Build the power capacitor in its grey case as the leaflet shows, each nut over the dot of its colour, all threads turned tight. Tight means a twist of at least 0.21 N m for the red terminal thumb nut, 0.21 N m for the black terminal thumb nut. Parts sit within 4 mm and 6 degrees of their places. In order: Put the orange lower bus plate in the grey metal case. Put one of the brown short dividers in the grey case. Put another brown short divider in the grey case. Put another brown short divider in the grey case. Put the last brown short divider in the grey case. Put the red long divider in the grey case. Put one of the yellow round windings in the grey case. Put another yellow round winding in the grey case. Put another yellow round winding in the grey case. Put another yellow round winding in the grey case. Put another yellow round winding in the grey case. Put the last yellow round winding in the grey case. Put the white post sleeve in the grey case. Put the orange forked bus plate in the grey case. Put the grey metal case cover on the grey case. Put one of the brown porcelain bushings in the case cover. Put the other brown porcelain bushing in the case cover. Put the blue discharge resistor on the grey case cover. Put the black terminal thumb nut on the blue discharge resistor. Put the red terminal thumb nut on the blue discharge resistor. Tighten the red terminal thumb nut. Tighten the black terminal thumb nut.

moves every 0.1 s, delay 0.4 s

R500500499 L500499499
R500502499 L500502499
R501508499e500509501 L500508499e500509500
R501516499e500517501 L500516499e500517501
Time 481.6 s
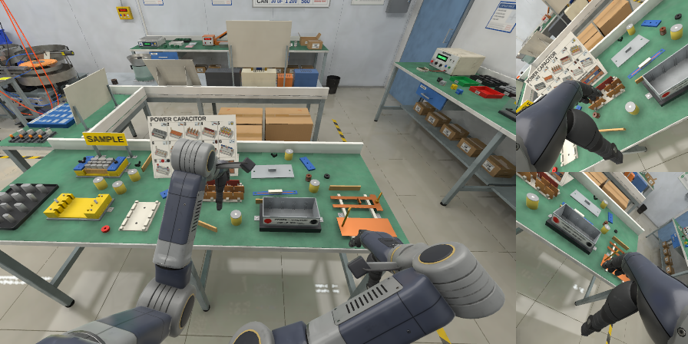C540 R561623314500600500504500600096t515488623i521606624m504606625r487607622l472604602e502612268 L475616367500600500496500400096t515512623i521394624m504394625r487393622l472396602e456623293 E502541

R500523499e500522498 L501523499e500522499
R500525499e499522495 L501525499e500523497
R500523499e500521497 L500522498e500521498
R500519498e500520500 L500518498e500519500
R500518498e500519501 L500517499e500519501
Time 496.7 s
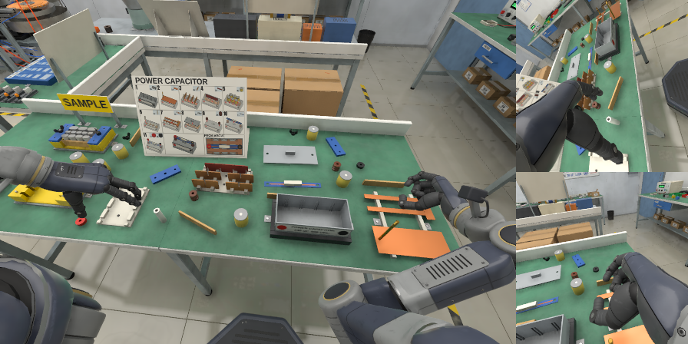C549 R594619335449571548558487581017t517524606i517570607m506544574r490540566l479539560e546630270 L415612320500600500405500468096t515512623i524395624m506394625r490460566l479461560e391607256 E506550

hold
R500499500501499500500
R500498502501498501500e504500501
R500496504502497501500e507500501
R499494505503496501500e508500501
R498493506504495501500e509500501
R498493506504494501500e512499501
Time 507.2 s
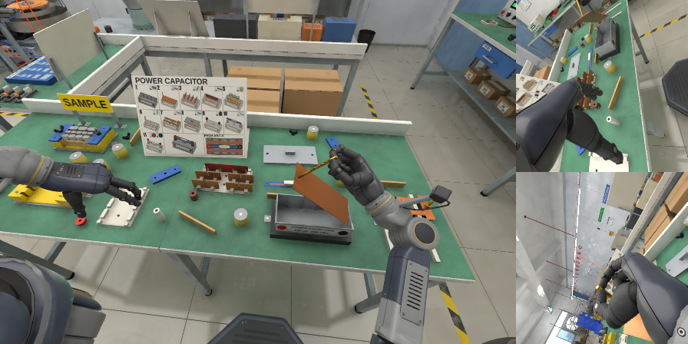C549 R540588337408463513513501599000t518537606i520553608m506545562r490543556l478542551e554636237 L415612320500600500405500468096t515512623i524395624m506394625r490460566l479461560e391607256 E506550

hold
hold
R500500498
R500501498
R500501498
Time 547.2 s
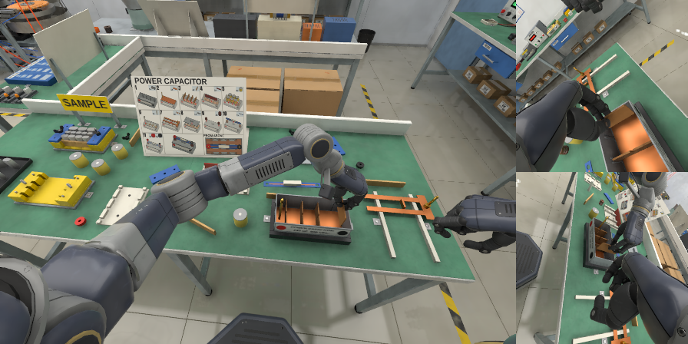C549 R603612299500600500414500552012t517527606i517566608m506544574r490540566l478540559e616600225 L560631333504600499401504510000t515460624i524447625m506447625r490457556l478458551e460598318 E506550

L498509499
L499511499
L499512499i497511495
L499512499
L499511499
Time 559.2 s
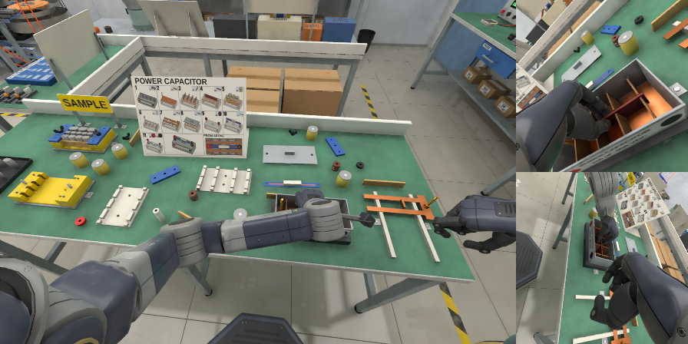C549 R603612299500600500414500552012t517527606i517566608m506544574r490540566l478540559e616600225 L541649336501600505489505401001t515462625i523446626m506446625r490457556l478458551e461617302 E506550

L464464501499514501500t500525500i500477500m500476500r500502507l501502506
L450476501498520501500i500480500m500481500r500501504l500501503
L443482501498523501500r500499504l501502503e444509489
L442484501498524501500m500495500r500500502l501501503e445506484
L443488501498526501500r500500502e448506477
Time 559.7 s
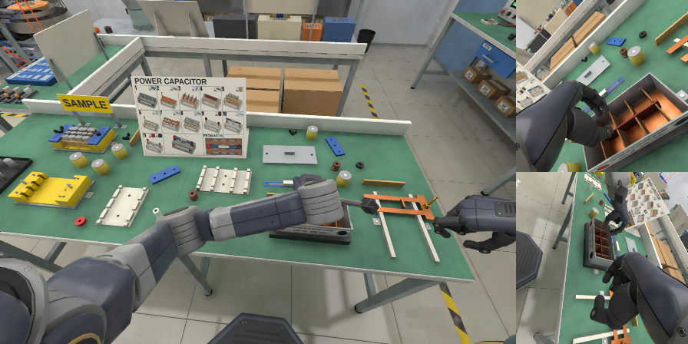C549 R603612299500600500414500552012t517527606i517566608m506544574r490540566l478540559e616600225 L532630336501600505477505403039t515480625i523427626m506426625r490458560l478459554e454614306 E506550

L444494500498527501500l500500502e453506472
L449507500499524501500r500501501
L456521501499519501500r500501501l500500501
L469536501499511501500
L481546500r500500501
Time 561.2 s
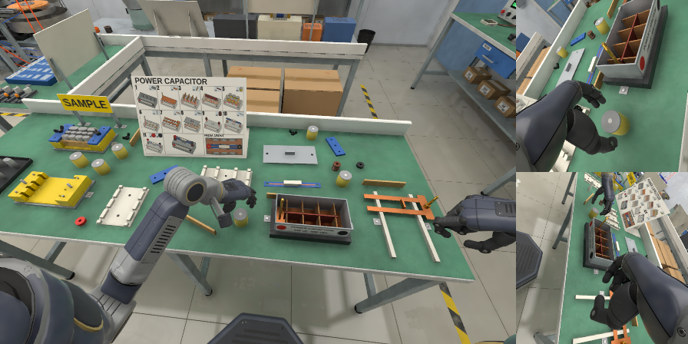C549 R603612299500600500414500552012t517527606i517566608m506544574r490540566l478540559e617600225 L487646337500600500422500437062t515491625i523415626m506414625r490460566l479461560e424630268 E506550

Lt500496500i500505500m500505500
Lt500496500i501505500m500505500
Lt500496500i501505500m500505500
L499500499t500496500i500505500m500505500
Lt500496500i500506500m500505500
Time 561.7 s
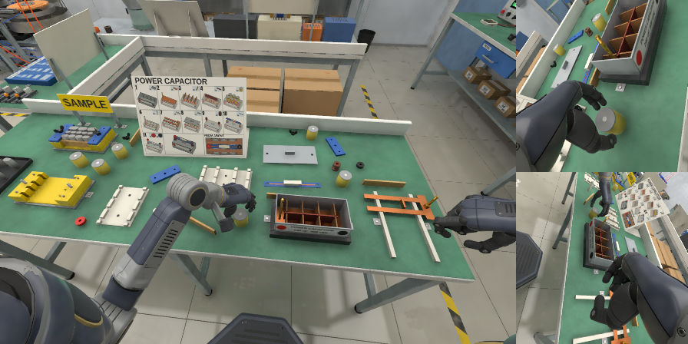C549 R603612299500600500414500552012t517527606i517566608m506544574r490540566l478540559e617600225 L488651337500600500422500437051t515486625i523421626m506421626r490460566l479461560e425631265 E506550

Lt500496500i500506500m500505500
Li500502499m500502499
Lt501489498i499504499m500504498r500500498l500499498
Lt502482496i499506498m500506497r500500497l501500497
Lt502481496i499508499m500507498
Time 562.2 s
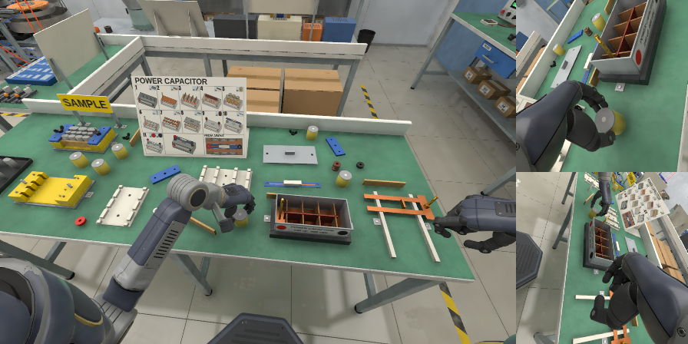C549 R603612299500600500414500552012t517527606i517566608m506544574r490540566l478540559e617600225 L488651337500600500422500437040t515482625i524427626m506428626r490460566l479461560e425631265 E506550

Li499510498m500509498r500500497l501499497
Lr500500497l501500497
L500497500t501483496
L500486500r500500497l500500498
L500474502500501500500
L505464510500503500500r500499497l500499498
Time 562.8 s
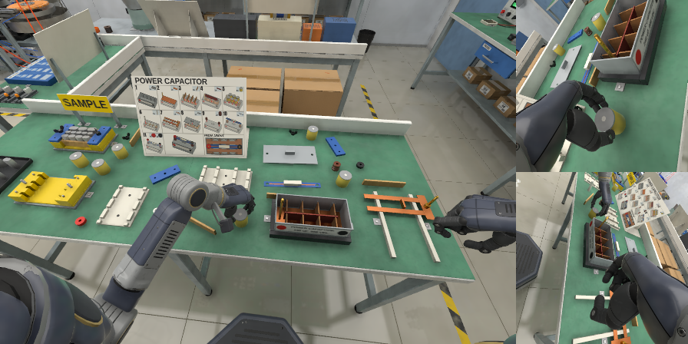C549 R603612299500600500414500552012t517527606i517566608m506544574r490540566l478540559e617600225 L488651337500600500422500437037t515480624i524428626m506428625r490460563l479461557e425631265 E506550

L513459519500507500500
L522466530499514500500
L530476538499521500500r499499498l500499499
L538482534500525499500
L545485522501526499500
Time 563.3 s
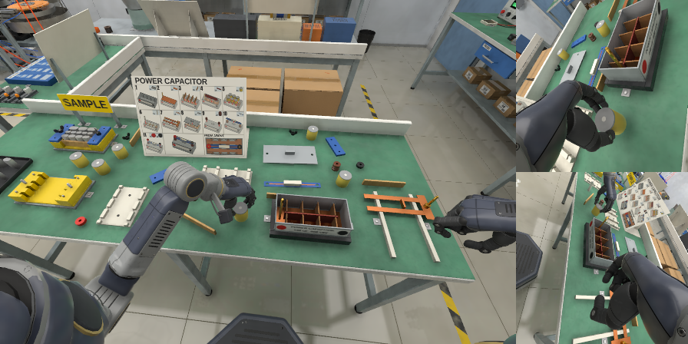C549 R603612300500600500414500552012t517527606i517566608m506544574r490540566l478540559e617600225 L490638340500600500420500440037t515480624i524428625m506428625r490459558l479460553e420623283 E506550

L548486500501525499500e528473535
L548488480500524499500r500498499l500499499
L543493471500522499500
L537499470500520499500
L523509480500512500500
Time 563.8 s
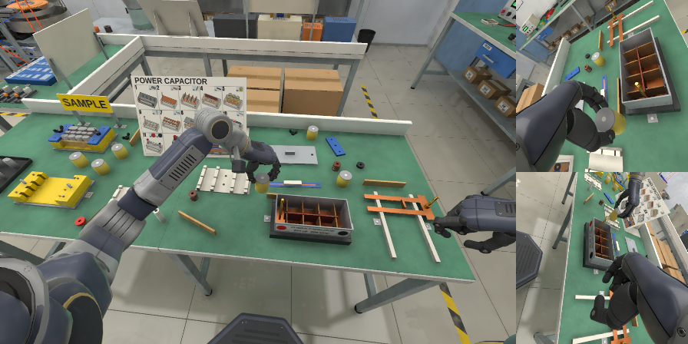C549 R603612299500600500414500552012t517527606i517566608m506544574r490540566l478540559e617600225 L510627355499600499402499478037t515480624i524428625m506428625r490458557l479459551e430604311 E506550

L509517491
L501513497
hold
hold
hold
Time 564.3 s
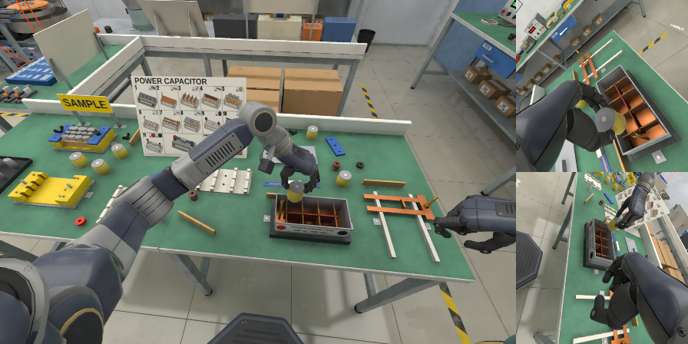C549 R603612299500600500414500552012t517527606i517566608m506544574r490540566l478540559e616600225 L529627343499600499401499511037t515480624i524428625m506428625r490457556l478458551e441603315 E506550

L499501499501500498500
L499503499502500497500
L499506499
L499509499
L499511499
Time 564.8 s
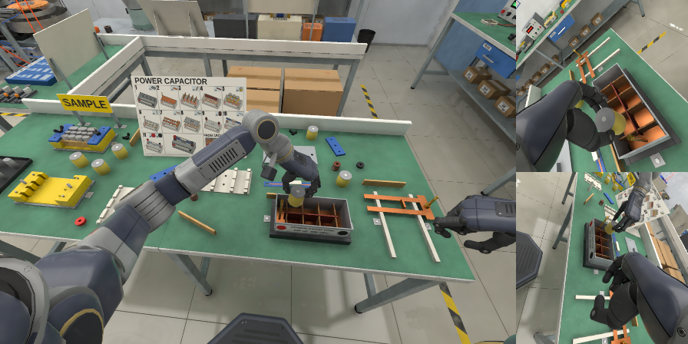C549 R603612299500600500414500551012t517527606i517566608m506544574r490540566l478540559e616600225 L530629343500600499401500510037t515480624i524428625m506428625r490457556l478458551e440604314 E506550

L499512499
L499513499e498503497
L499513499
L498507499
hold
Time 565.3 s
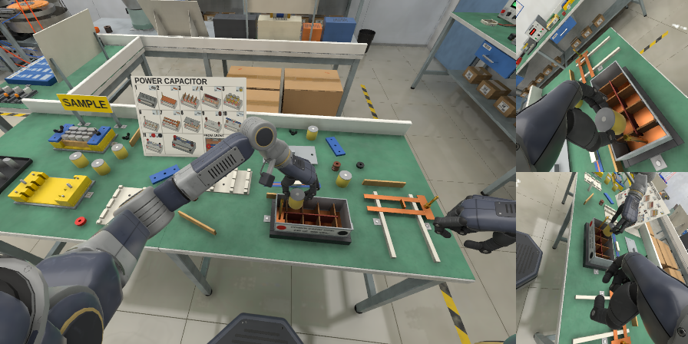C549 R603612299500600500414500552012t517527606i517566608m506544574r490540566l478540559e616600225 L530634343502600501401502510037t515480624i524428625m506428625r490457556l478458551e440607311 E506550

L499499499
hold
L499500499
L499506499
L499513499
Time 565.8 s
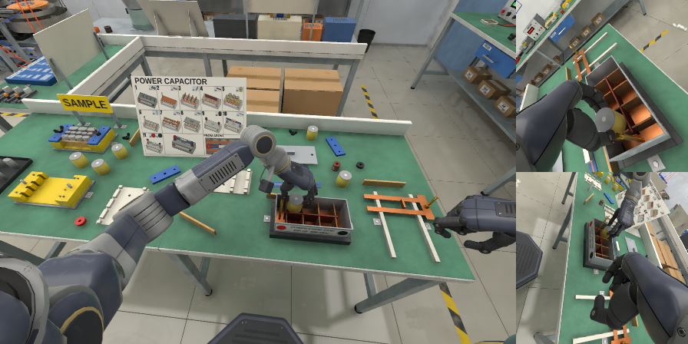C549 R603612299500600500414500552012t517527606i517566608m506544574r490540566l478540559e616600225 L530639343502600501401502510037t515480624i524428625m506428625r490457556l478458551e439608311 E506550

L499515499
L499513499
L499508499
hold
hold
L499499499t500487498i499507499m500507498
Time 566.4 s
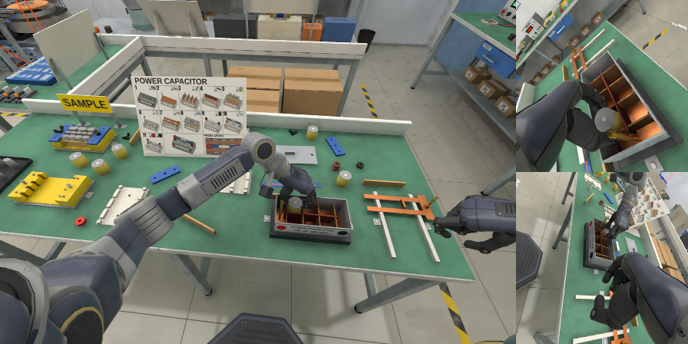C549 R603612299500600500414500552012t517527606i517566608m506544574r490540566l478540559e616600225 L530645343502600501401502510037t515480624i524428625m506428625r490457556l478458551e439611308 E506550

L499498499t500496499i500502499m500502499
L499497499t500501500i500499500m500499500
L499495499t500502500i500498500m500498500
L499483500t500503500i500497500m500497500
L499472500500499500500t500504500i500496500m500496500
L498469502500496500500t500510500i500488500m500488500r500502504l500502504
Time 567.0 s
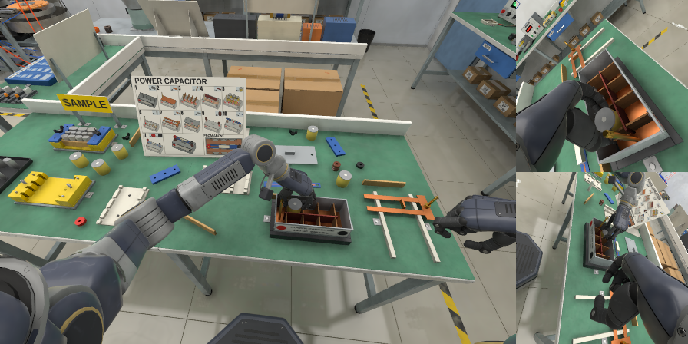C549 R603612299500600500414500552012t517527606i517566608m506544574r490540566l478540559e616600225 L530645343502600501401502510039t515482624i524428625m507428625r490457556l478458551e440611308 E506550

L496471505500491500500t500508500r500501503l500501503e496488509
L494476508500481500500i499493500r500502507l501502506
L494481510500471500500r500501504l500501503
L494483511500467500500r500500504l500500503
L493483512500467501500r500500502l500500502
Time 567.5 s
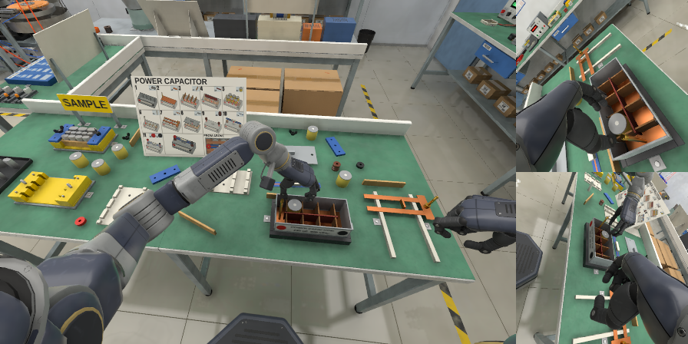C549 R603612299500600500414500552012t517527606i517566608m506544574r490540566l478540559e616600225 L529634344502600501400502506054t515489624i524419626m507419626r490458558l478459552e439608311 E506550

L493483513499468501500r500500502
L493484513500468500500r500500502
L493485512500467500500r500500502l501500501
L493485511500467500500r500501501e512490509
L494489511500469500500r500501501e513489509
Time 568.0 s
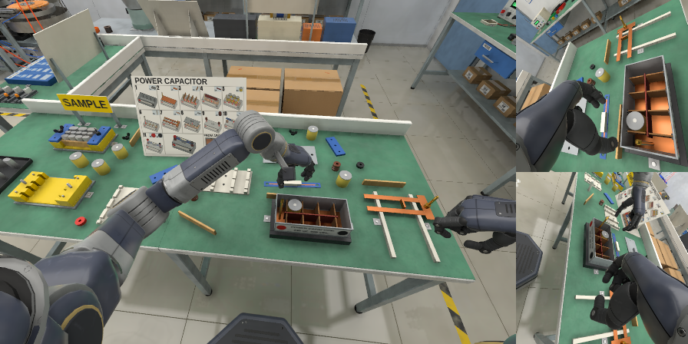C549 R603612299500600500414500552012t517527606i517566608m506544574r490540566l478540559e616600225 L526623351500600501415500447062t515492624i523415625m507415625r490459564l478460558e438605313 E506550

L495496509500472500500l500501501
L496506506500483501500
L497513503
L498511501
hold
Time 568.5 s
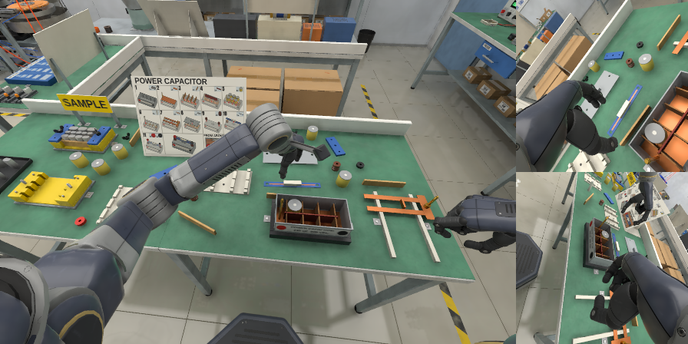C549 R603612299500600500414500552012t517527606i517566608m506544574r490540566l478540559e616600225 L523617357500600500455500411062t515492624i523415625m507415625r490460566l479460559e442602316 E506550

hold
hold
B501500499
B504502492
B511506479
B520510465
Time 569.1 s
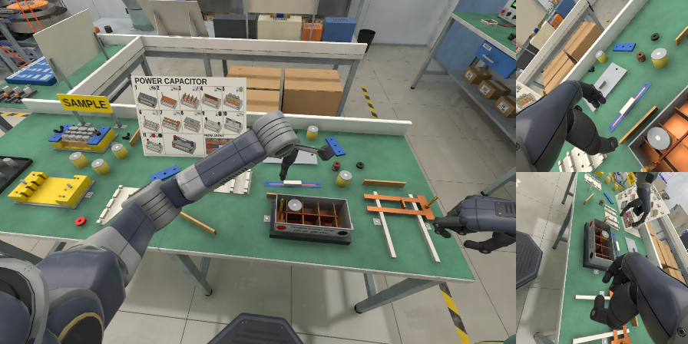C549 R603612299500600500414500551012t517527606i517566608m506544574r490540566l478540559e616600225 L522621359499600500464500407062t515492624i523415625m507415625r490460566l478461559e444603315 E506550

B528514452
B533517441
B537518434
B540518430
B540518429
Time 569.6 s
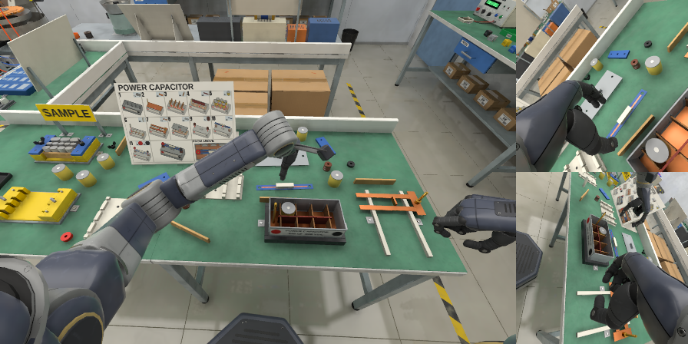C549 R603612300500600500414500552012t517527606i517566608m506544574r490540566l478540559e617600227 L522621360499600501463500407062t515492624i523415625m507415625r490460566l478461559e443603314 E506550

B538518431
B535517437
B530515446
B524512458
B516508471
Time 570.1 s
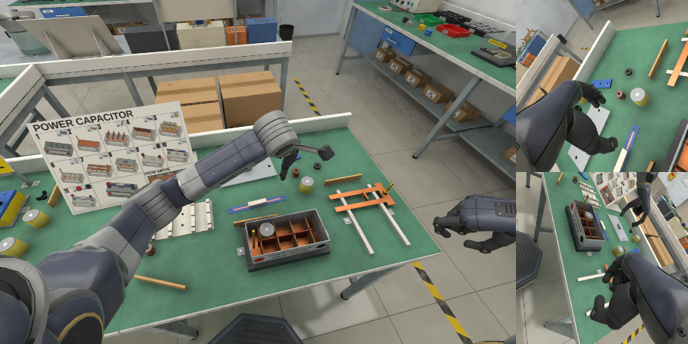C549 R603612299500600500414500552012t517527606i517566608m506544574r490540566l478540559e616600225 L523621359499600500463500407062t515492624i523415625m507415625r490460566l478461559e445603315 E506550

B507504486
hold
hold
hold
hold
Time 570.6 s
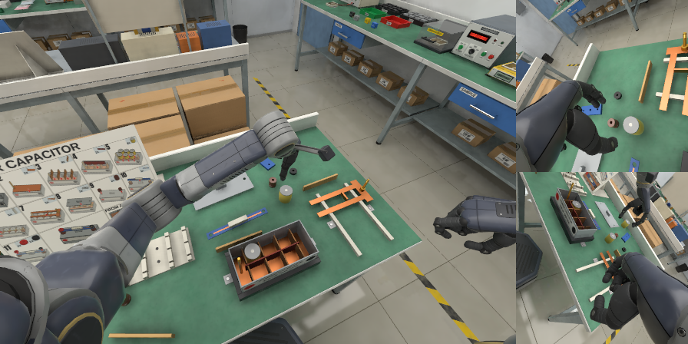C550 R603612299500600500414500552012t517527606i517566608m506544574r490540566l478540559e616600223 L523621358499600500463500407062t515492624i523415625m507415625r490460566l478461559e445603314 E506550

L499514502
L500529501
R499499498 L501541500500501499500
L502546501
L501541501e497513488
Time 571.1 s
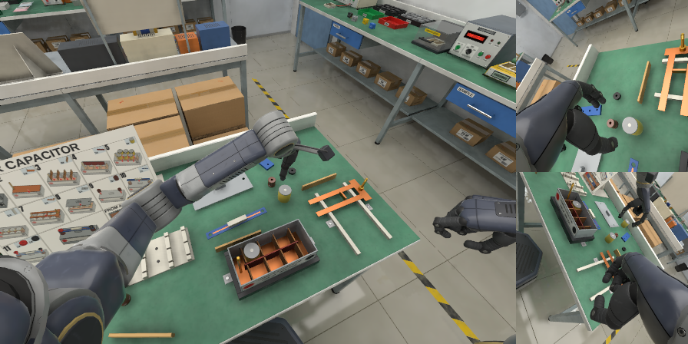C549 R603612299500600500414500552012t517527606i517566608m506544574r490540566l478540559e616600225 L523621359499600500463500407062t515492624i523415625m507415625r490460566l478461559e444603315 E506550

L500530501
L499515501
L499504499
hold
hold
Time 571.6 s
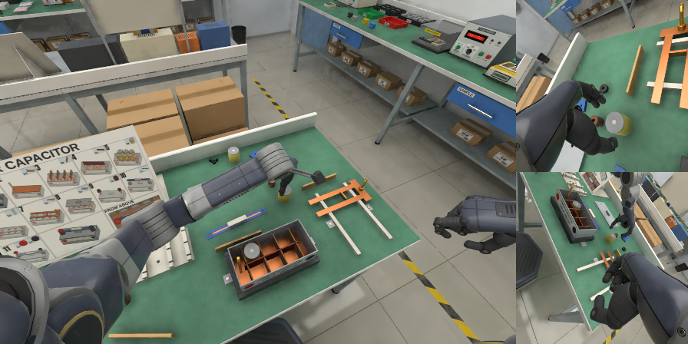C549 R603612299500600500414500552012t517527606i517566608m506544574r490540566l478540559e616600225 L524643360499600500463500407062t515492624i523415625m507415625r490460566l478461559e443612308 E506550

L500504498t500495500i500504500m500504500
L500509498i500505500m500505500
L500511498t500495500i500505500m500505500
L499510499500500499500t500495500i500505500m500505500
L499506499t500496500i500505500m500505500
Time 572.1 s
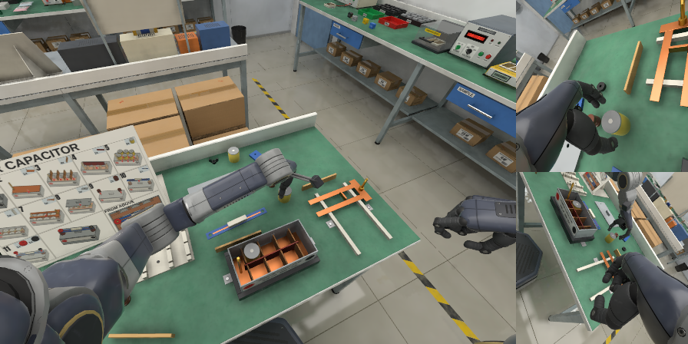C549 R603612299500600500414500552012t517527606i517566608m506544574r490540566l478540559e616600225 L524647360500600500463500407061t515491624i523416625m507415625r490460566l478461559e442614306 E506550

Lt500496500i500505500m500505500
Lt500496500i500505500m500505500
Lt500496500i500505500m500505500
Lt500496500i500505500m500505500
Lt500501500i500501500m500505500
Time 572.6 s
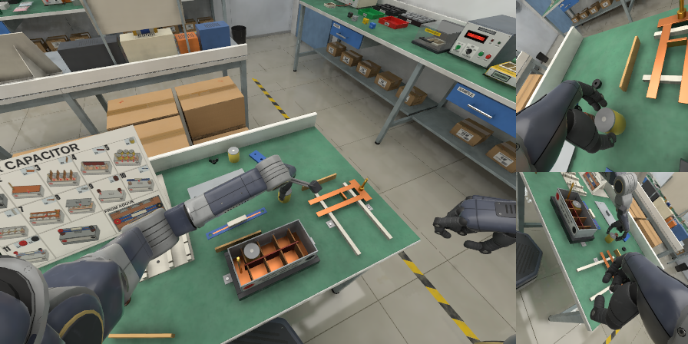C549 R603612299500600500414500552012t517527606i517566608m506544574r490540566l478540559e616600225 L524651360500600500463500407047t515485624i523423625m506423625r490460566l478461559e442615304 E506550

Lt500496499i500502499m500502499
Lt501489498i500505499m500504498r500500498l501499498
Lt501481497i499507499m500506498r500500497
Lt501482497i499508499m500507498l501499497
Lt501482497i499509498m499509498r500500497
Li499510498r500500497l500500498
L499497499l500500498
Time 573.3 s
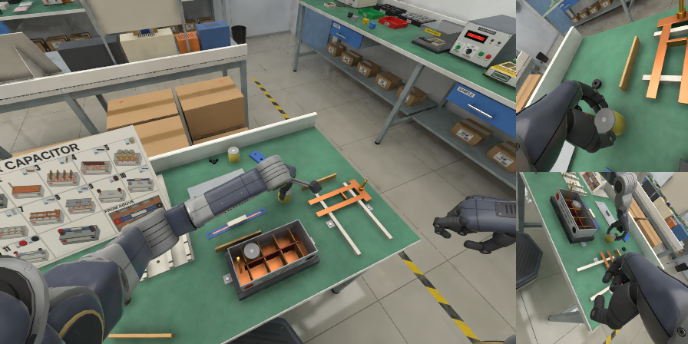C549 R603612299500600500414500552012t517527606i517566608m506544574r490540566l478540559e616600225 L524651360500600500463500407038t515482624i524428625m507428625r490460565l479461558e442615304 E506550

L499485499r500500497l500500498
L499471496500501500500
L498461487500505500500r500499497l500499498e497489510
L497458477500509500500e492490509
L495464464500518500500e486495502
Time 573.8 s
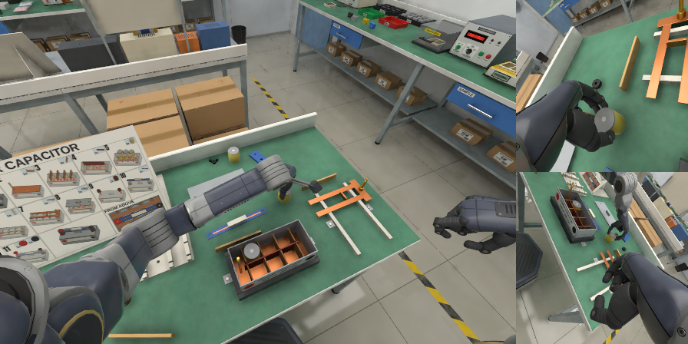C549 R603612299500600500414500552012t517527606i517566608m506544574r490540566l478540559e616600225 L524650359500600500463500407037t515481624i524428625m506429626r490460561l479460555e442615304 E506550

L494473453499527500500r500499498l500499498e481501495
L493480446499531500500e480503492
L493484443499532500500e482504491
L493488445499531500500r499499499e485504492
L494493451499528500500e487504492
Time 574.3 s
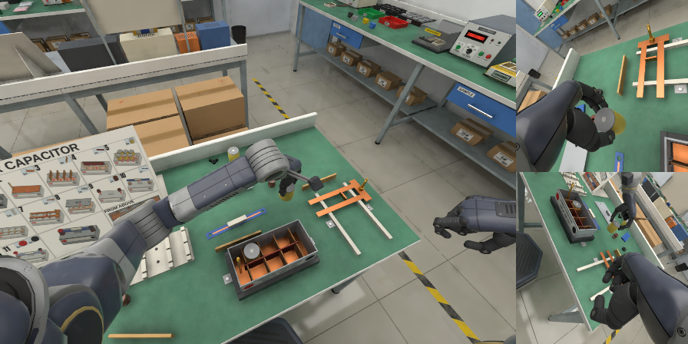C549 R603612299500600500414500551012t517527606i517566608m506544574r490540566l478540559e616600225 L522630344500600500439500421037t515481624i524428625m506429626r490459558l478459552e437612307 E506550

L496506467498518500500e491507489
L498516484e494511486
L499513494499502500500
hold
hold
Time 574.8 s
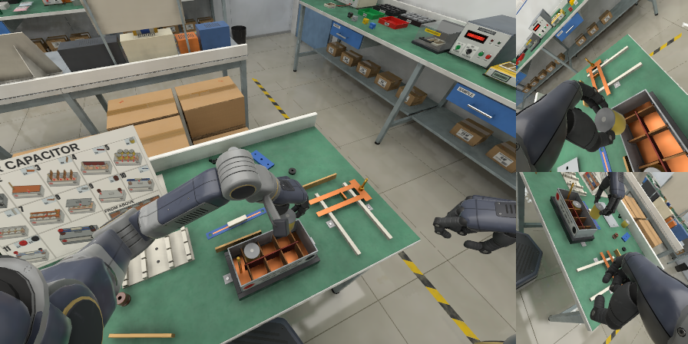C549 R603612299500600500414500552012t517527606i517566608m506544574r490540566l478540559e616600225 L520626319500600499408500460037t515481624i524428625m506429626r490458556l478458551e429615302 E506550

L499499499
hold
L499501499501499499500
L499503499
L499506498
L498510499
L499512499
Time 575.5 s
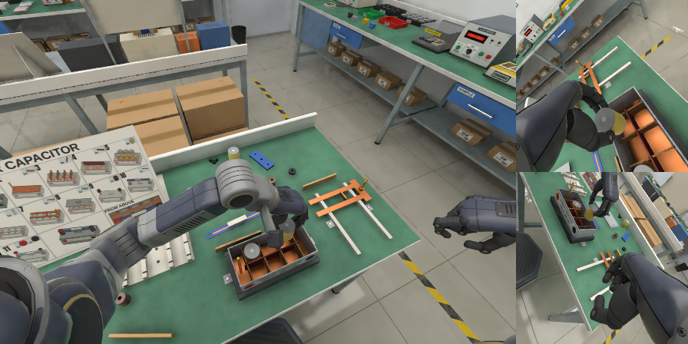C549 R603612299500600500414500552012t517527606i517566608m506544574r490540566l478540559e616600225 L520629317500600498408499461037t515481624i524428625m506429626r490458556l478458551e428616299 E506550

L499513499
L499513499
L499512499
L499507499
hold
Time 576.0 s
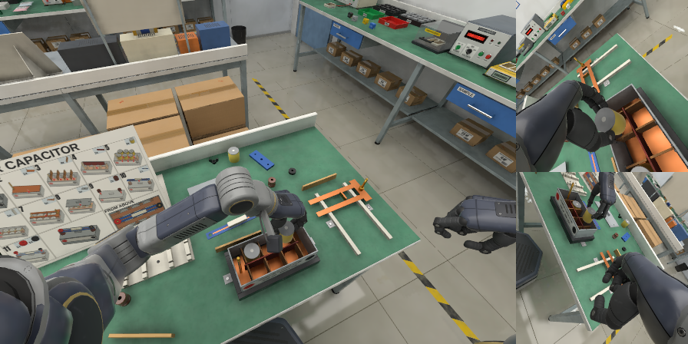C549 R603612299500600500414500552012t517527606i517566608m506544574r490540566l478540559e616600225 L520635317501600499408500461037t515481624i524428625m506429626r490458556l478458551e427620294 E506550

hold
L499507499
L499514499
L498515499
L498513500
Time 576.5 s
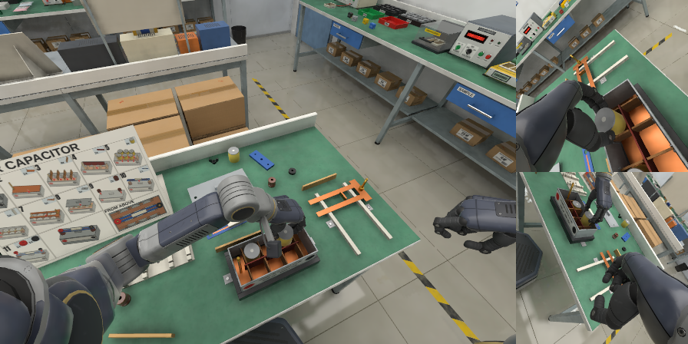C549 R603612299500600500414500552012t517527606i517566608m506544574r490540566l478540559e616600225 L520639317501600499408500461037t515481624i524428625m506429626r490458556l478458551e427621292 E506550

L499507500
hold
L499500499
Le498498503
hold
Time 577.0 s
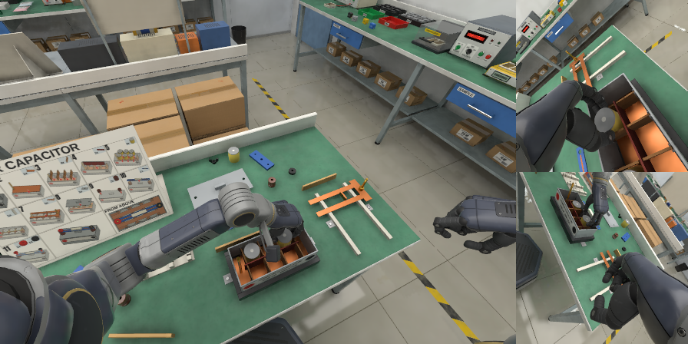C549 R603612299500600500414500552012t517527606i517566608m506544574r490540566l478540559e616600225 L519645317501600499408500461037t515481624i524428625m506429626r490458556l478458551e426624287 E506550

hold
L499499499t500486498i499507499m501506498r500499500
L499498499t500495499i500502499m500502499r500499500
Lt500501500i500499500m500499500r500501500
L499495499t500502500i500498500m499498500r500501500
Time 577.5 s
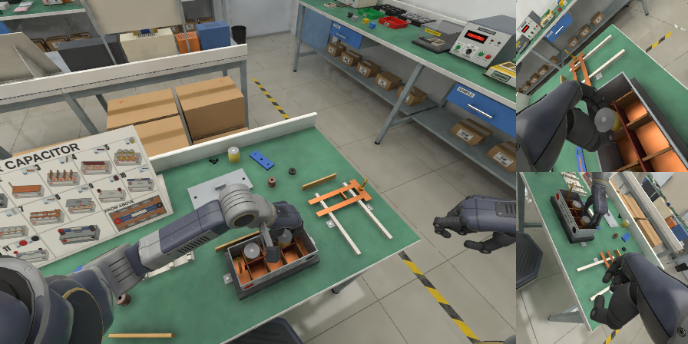C549 R603612299500600500414500552012t517527606i517566608m506544574r490540566l478540559e616600225 L520646317501600499408500461037t515481624i524428625m506429626r490458556l478458551e426623288 E506550

L499485499t500503500i500497500m500497500
L498474502500499500500t500504500i500496500m500496500
L492472515500497500500t500510500i500488500m500488500r500500503l500502504
L485476530500495500500t500508500i500490500r500501504l500501503
L478488542500493500500t500505500r500501507l501502506
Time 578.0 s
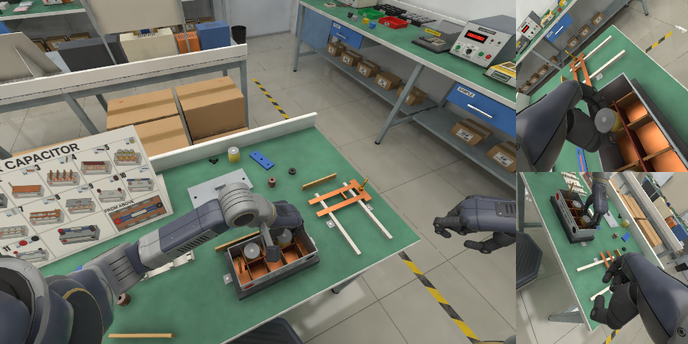C549 R603612299500600500414500552012t517527606i517566608m506544574r490540566l478540559e616600225 L520643317501600499408500461042t515483624i524426625m506427626r490458556l478458551e426623289 E506550

L475498549500492500500l501500503
L474503552500491500500r500500504l500500503e490490506
L474504552501491500500r500500502l500500502e491489508
L474503552501491500500m501500500r500500502e494490508
L474503551501491500500e497489510
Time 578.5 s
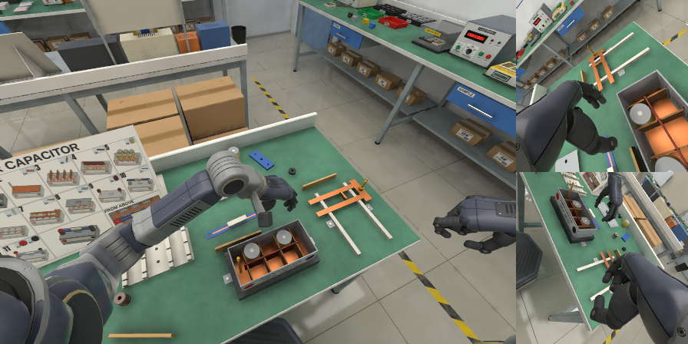C549 R603612299500600500414500552012t517527606i517566608m506544574r490540566l478540559e616600225 L513633332501600499412500453062t514492625i524415625m506415626r490459562l478460556e425617296 E506550

L474503551501491500500l501500501e498488511
L474504551501491500500r500500501e500487513
L474503551501491500500
L474503552501491500500
L474503552501491500500
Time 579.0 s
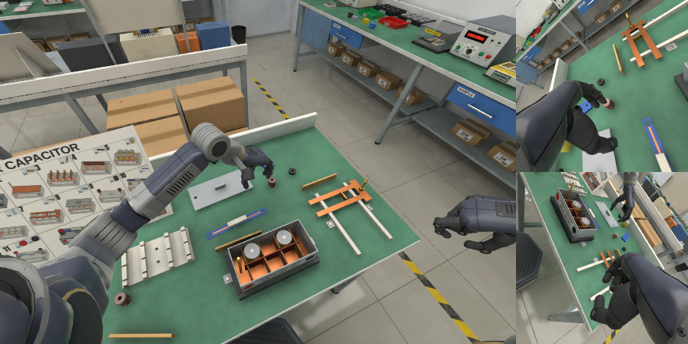C549 R603612299500600500414500552012t517527606i517566608m506544574r490540566l478540559e616600225 L497636364500600499422500437062t515492625i524415625m507415626r490459565l478460559e421610302 E506550

L475504551501491500500
L476507548501491500500
L478510543501492500500
L485516527501495501500
L494519511
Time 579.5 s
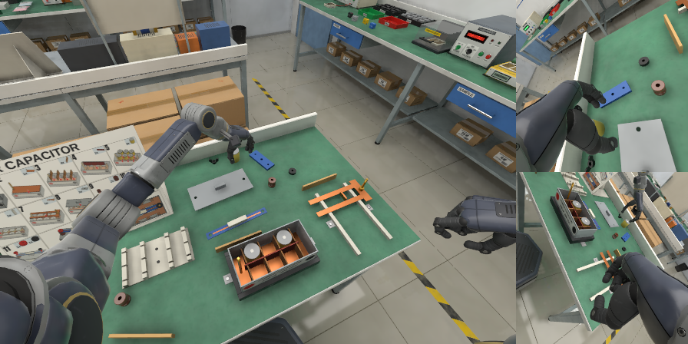C549 R603612299500600500414500552012t517527606i517566608m506544574r490540566l478540559e616600225 L484638393501600499434500425062t515492625i524415625m507415626r490459566l479460559e424602311 E506550

L498513502
L499505499
hold
hold
hold
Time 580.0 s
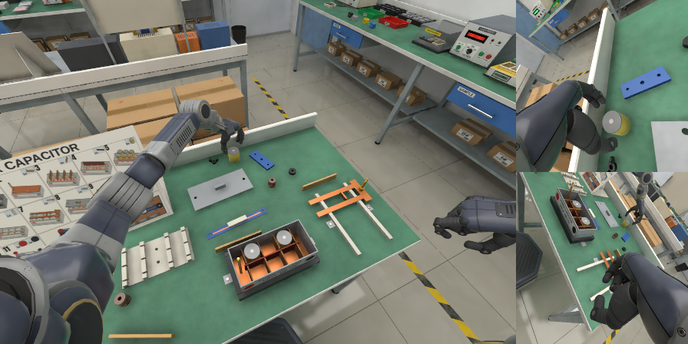C549 R603612299500600500414500552012t517527606i517566608m506544574r490540566l478540559e616600224 L477646407500600500440500420062t515492625i524415625m507415626r490459566l479460559e431598315 E506550

hold
L500499498
L501498498
L500499499
hold
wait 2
